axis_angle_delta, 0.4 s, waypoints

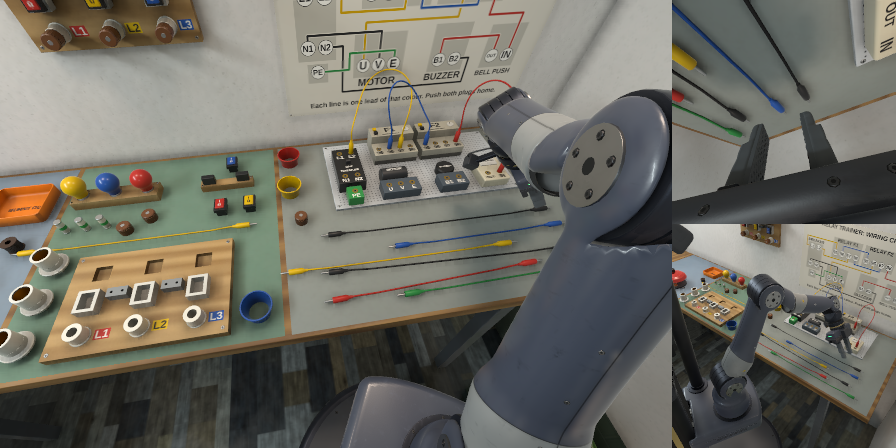R 565 -59 84, 18 -58 -79, 95 30 0, 34. Base. Head 20 52. Camera 12 179 545, 58 21 -79, 34 -94 0

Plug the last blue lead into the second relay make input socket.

position: -1.3 -4.5 -2.0; rotation: -0.64 -0.29 0.71 17.1
base: 0.0 0.0 0.0
